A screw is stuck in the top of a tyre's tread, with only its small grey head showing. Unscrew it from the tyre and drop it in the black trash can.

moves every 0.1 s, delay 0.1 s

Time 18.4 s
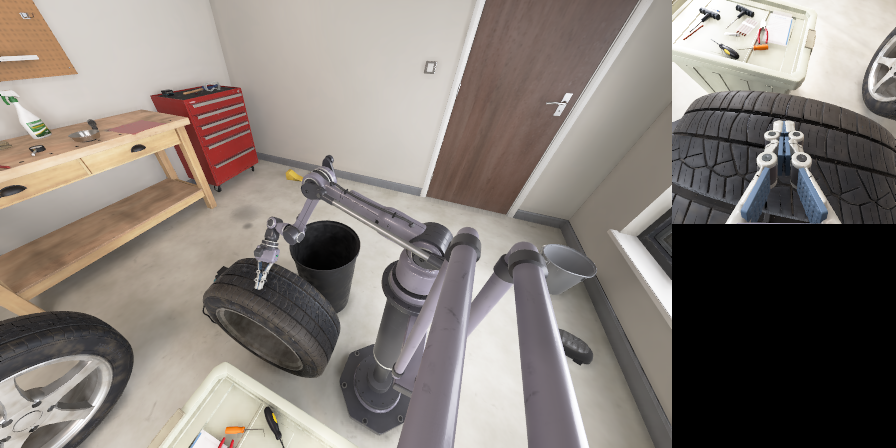C539 R426678377477570433403490523000

R499509500503494499500
R499509500503493499500
R499509500503493499500
R499509500503492500500
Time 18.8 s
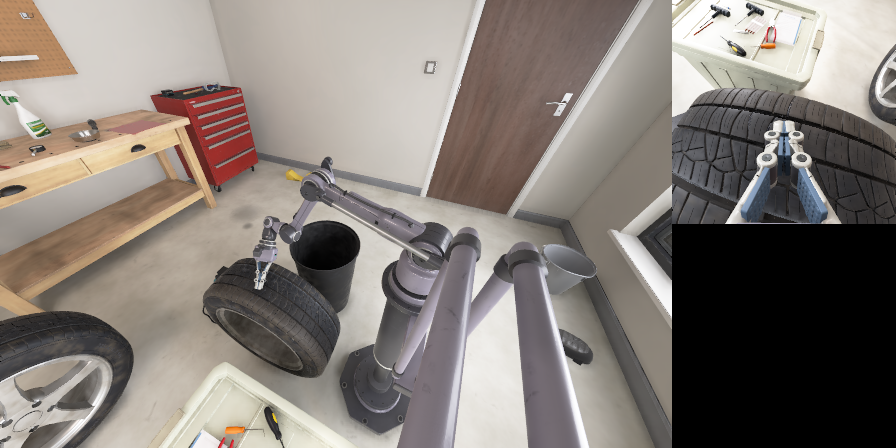C539 R426678377483571432401491514000

R499509500502492500500
R499509500503493499500
R499509500503493499500
hold
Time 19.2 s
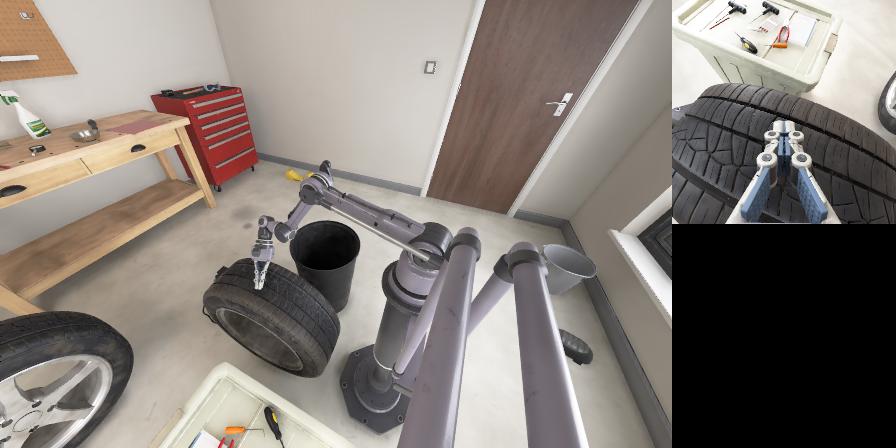C539 R426678377491572431400491504000

hold
R500506500
R500502500502500500510
R500499500501503500508
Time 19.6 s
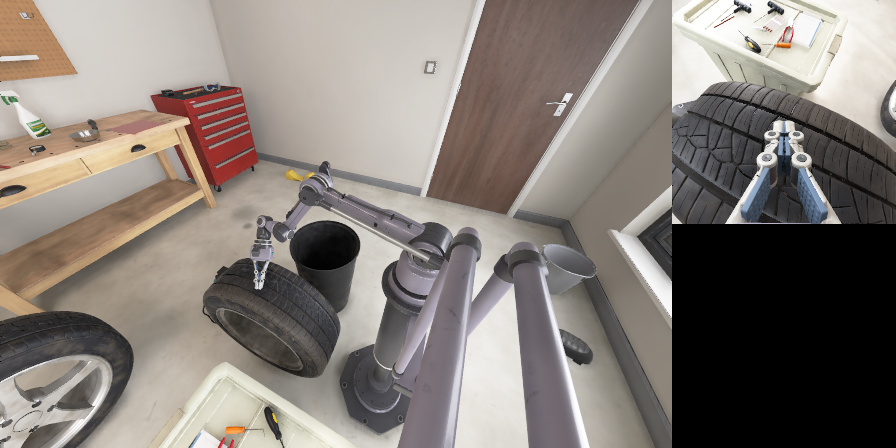C539 R426678377493572431400491501000

R501497500500508500500
R501497500500513501500
R501498501499516501494
R501500500498517501500
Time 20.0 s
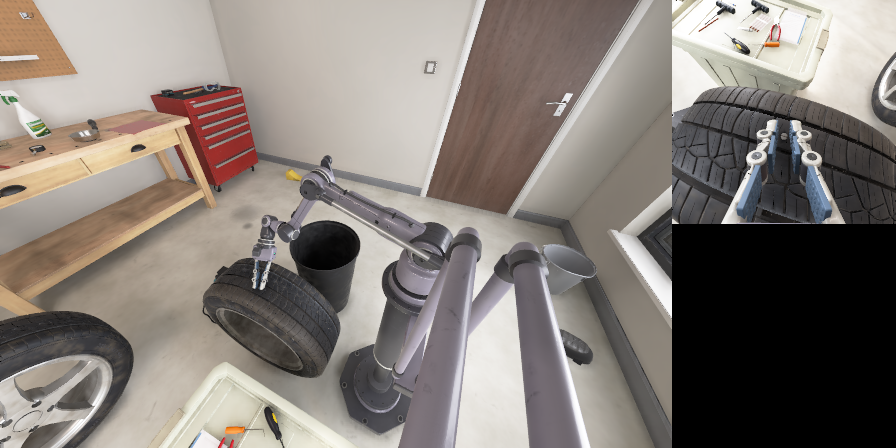C539 R426677377483572433402490515011

R500500500499516501500
R500500500499513500500
R501500500499510500500
hold
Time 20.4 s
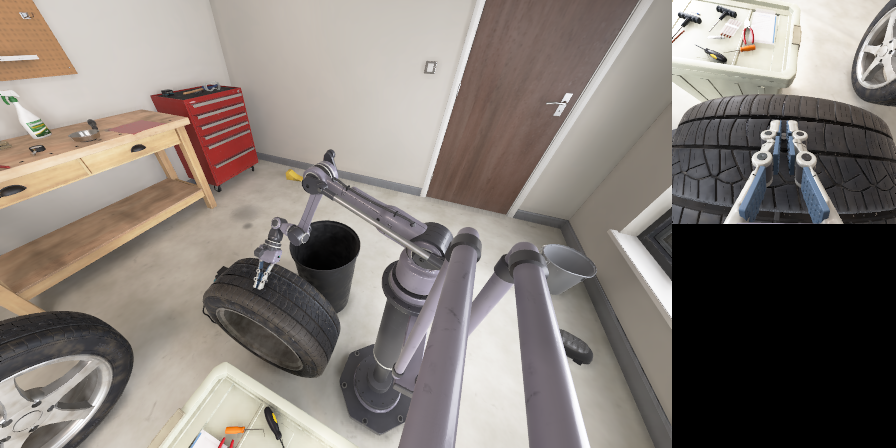C539 R426677377468571437407491537006

R500500500
hold
hold
R500501500
R499502500
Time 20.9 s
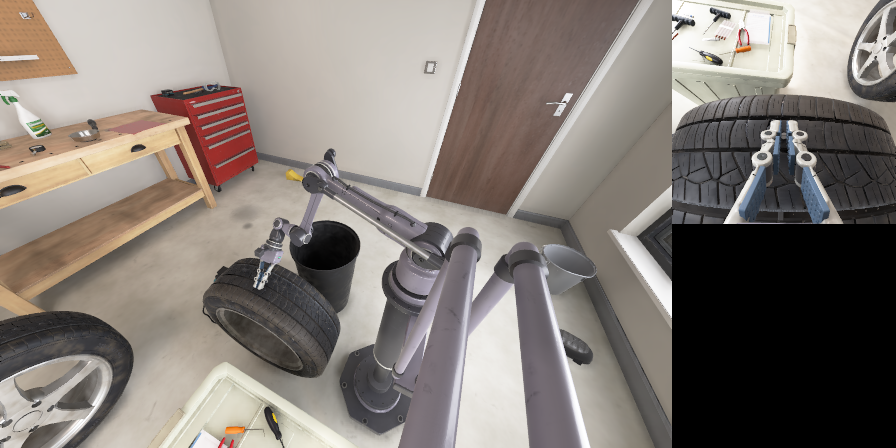C539 R426677377466571438408490539006

R499502500
R500502500
R500502500
R500503500
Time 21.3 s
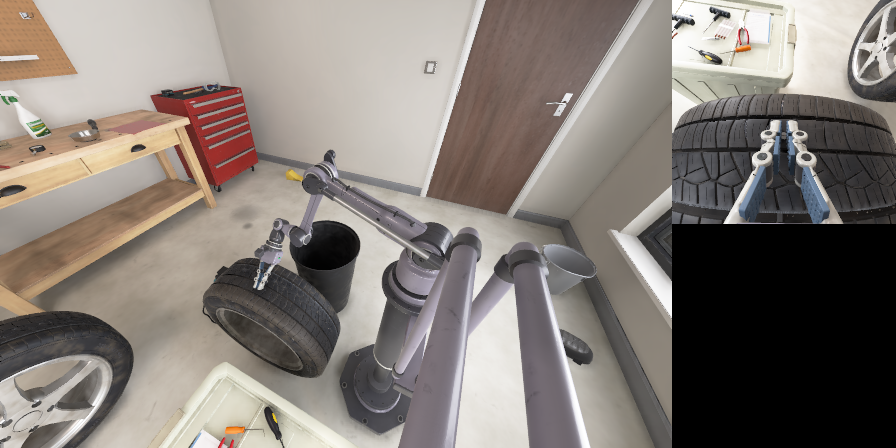C539 R426678377466570438408490539006

R500505500
R499506500
R499507500
R499509500
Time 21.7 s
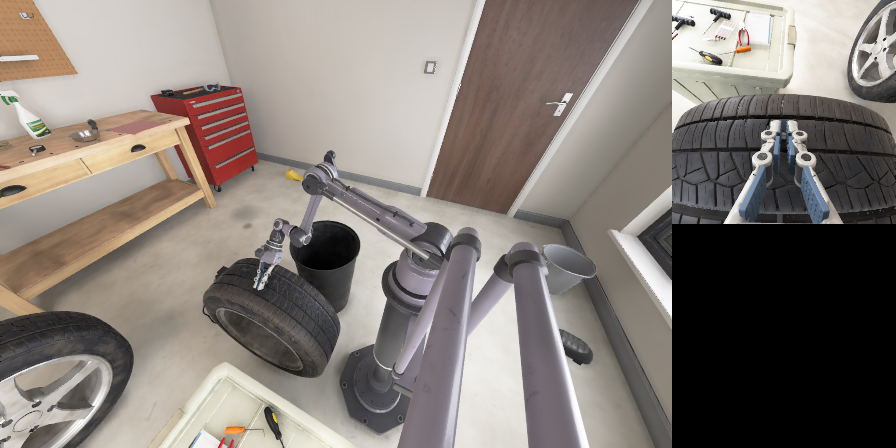C539 R426678377466570437408490539005

hold
R499510500
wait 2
R499510500502497499500
R499510500503494499500
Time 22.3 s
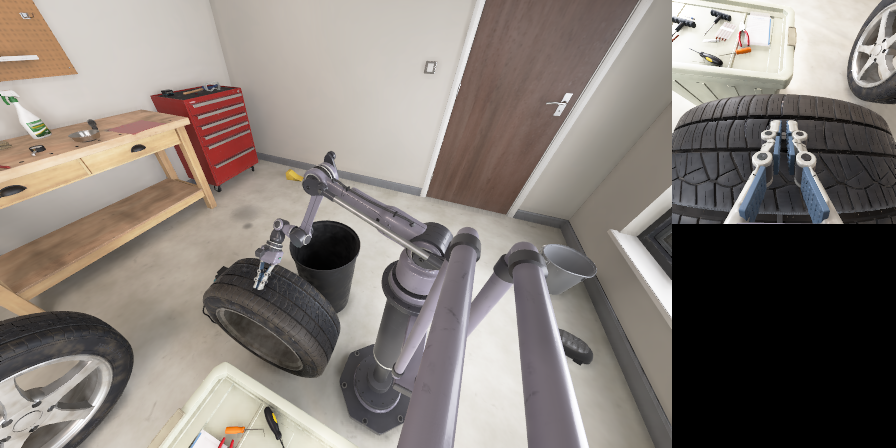C539 R426678377466569436408490539005

R499510500503493499500
R499510500503493499500
R499510500503493499500
R499510500503493499500
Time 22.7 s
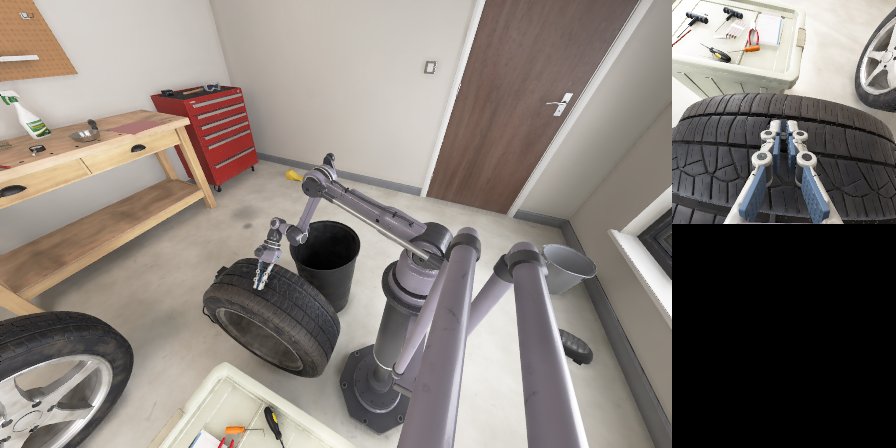C539 R426678377471570434405490531006

hold
R499510500502498499500
hold
hold
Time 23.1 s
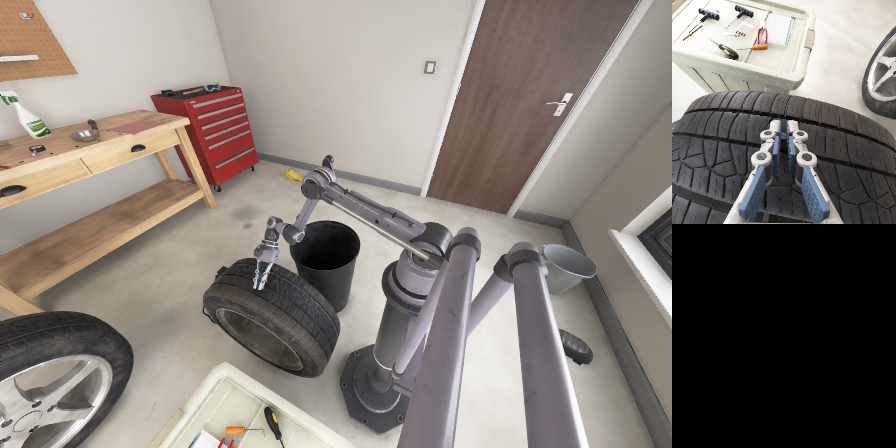C539 R426678377477570432403491523007

hold
hold
hold
hold
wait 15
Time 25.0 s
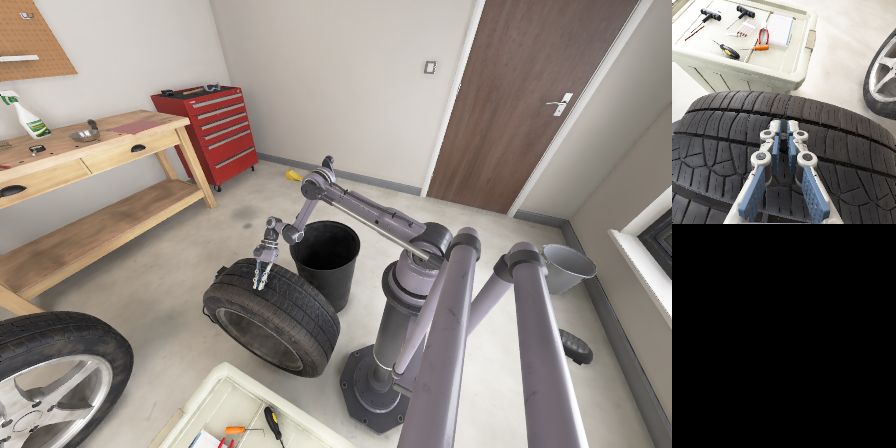C539 R425678377478570432403491522007

hold
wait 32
R500510500503498500500
R500510500503495500500
R499510500503494499500
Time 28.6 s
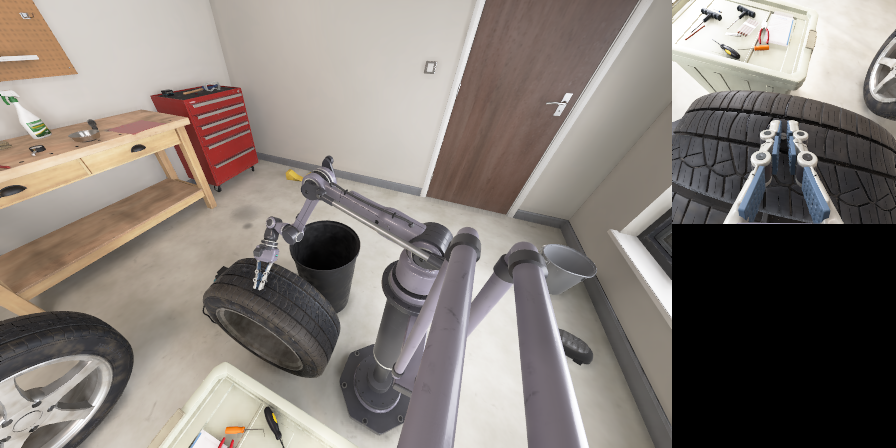C539 R425678377479570432403490521007

R499510500503493499500
R499510500503493500500
R500510500503493499495
R500510500503494499500
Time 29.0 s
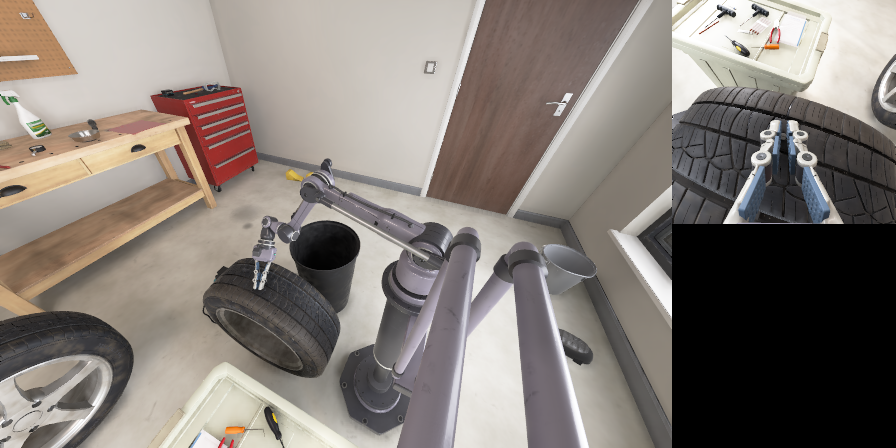C539 R425678377485571431401491512007

R500510500503494500500
R500511500
hold
R500510500503500499500
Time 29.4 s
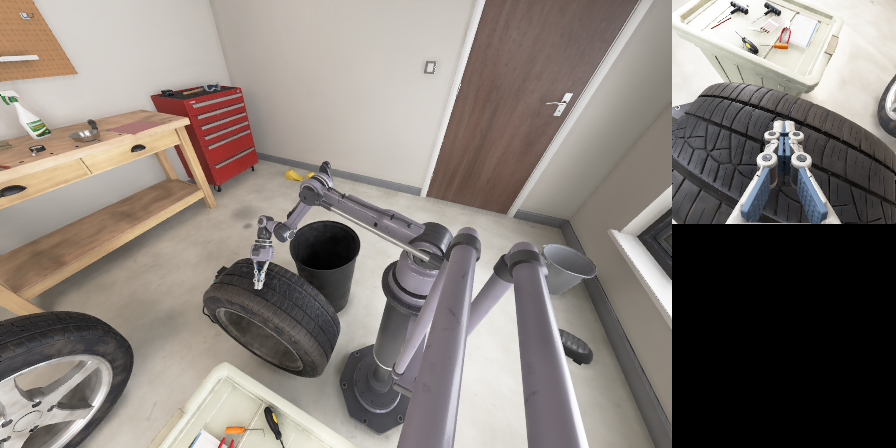C539 R425678377491571430401490502000

hold
hold
R501506500
R501502500502501500510
